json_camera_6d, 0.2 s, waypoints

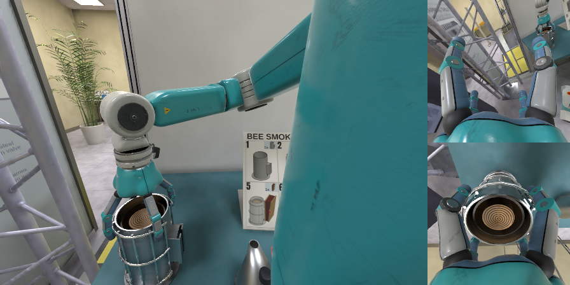R -145 153 324, -3 94 35, 70 27 -67, 110, tips 0 -64 124, 61 0 124, 0 60 124, -60 0 124. L -441 100 -317, -7 -21 97, 96 -28 1, 126, tips 0 73 123, 73 0 123, 0 -73 123, -73 0 123. Base. Head -60 20. Camera 408, 0 -94 -34
{"right": {"position": [-0.145, 0.153, 0.324], "rotation": [0.718, -0.226, 0.659, 0.696, 0.267, -0.667], "gripper": 0.110, "thumb": [0.000, -0.064, 0.124], "index": [0.061, 0.000, 0.124], "middle": [0.000, 0.060, 0.124], "ring": [-0.060, 0.000, 0.124]}, "left": {"position": [-0.441, 0.100, -0.317], "rotation": [-0.267, -0.937, -0.223, 0.961, -0.277, 0.012], "gripper": 0.126, "thumb": [0.000, 0.073, 0.123], "index": [0.073, 0.000, 0.123], "middle": [0.000, -0.073, 0.123], "ring": [-0.073, 0.000, 0.123]}, "base": [0.000, 0.000, 0.000], "head": [-1.048, 0.349]}

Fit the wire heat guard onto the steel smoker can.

{"right": {"position": [-0.145, 0.159, 0.325], "rotation": [0.724, -0.224, 0.653, 0.689, 0.269, -0.673], "gripper": 0.095, "thumb": [0.000, -0.054, 0.125], "index": [0.045, -0.004, 0.126], "middle": [0.002, 0.047, 0.125], "ring": [-0.046, -0.004, 0.125]}, "left": {"position": [-0.441, 0.101, -0.317], "rotation": [-0.267, -0.937, -0.224, 0.961, -0.277, 0.013], "gripper": 0.126, "thumb": [0.000, 0.073, 0.123], "index": [0.073, 0.000, 0.123], "middle": [0.000, -0.073, 0.123], "ring": [-0.073, 0.000, 0.123]}, "base": [0.000, 0.000, 0.000], "head": [-1.047, 0.349]}
